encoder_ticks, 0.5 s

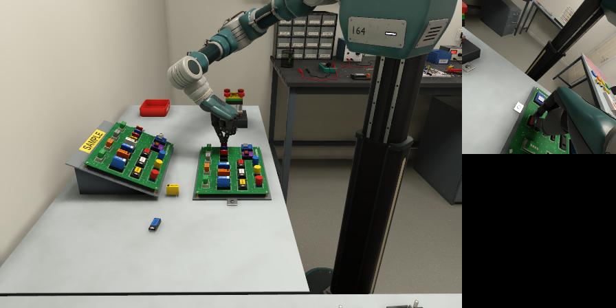R joints -2 65 -19 108 93 -95 -116, 276 -301 52, 0 0 -100, -76 65 0, 0, tips 14 42 124, 18 51 126, 7 44 66, -10 41 59, -22 41 53. Torso joints 824. Base. Camera 877 419 456, -59 -68 -44, -76 65 1
2024,2793,1832,3281,3105,962,732,0,14,42,124,18,51,126,7,44,66,-10,41,59,-22,41,53,824,0,0,2048

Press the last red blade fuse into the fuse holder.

2025,2788,1828,3279,3103,962,731,0,18,69,111,22,23,111,7,44,66,-10,43,58,-21,41,52,824,0,0,2048
